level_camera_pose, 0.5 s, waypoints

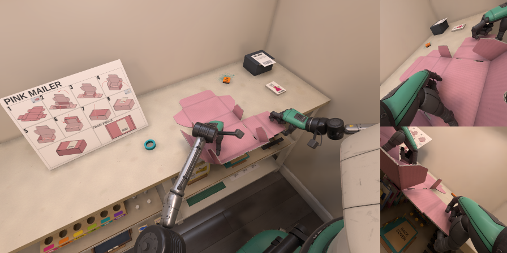R 344 685 547, -34 88 34, -63 -48 61, 30, tips 16 16 107, 16 78 108, 6 44 74, -10 40 66, -21 39 60. L 91 666 464, 17 99 -1, -21 3 -98, 75, tips 15 16 120, 15 -104 124, 6 -44 74, -10 -40 66, -21 -39 60. Base. Camera 678, -4 77 63, 100 5 0
R586671387466588534437452561030t500500500i500500500m500500500r500500500l500500500 L523667366517599499479503402075t500500500i500500500m500500500r500500500l500500500 B500500500

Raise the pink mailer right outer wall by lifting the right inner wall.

R581656385474594520425467557029i499499500 L522671365516599494479498402060t496499499i501513503r500500499
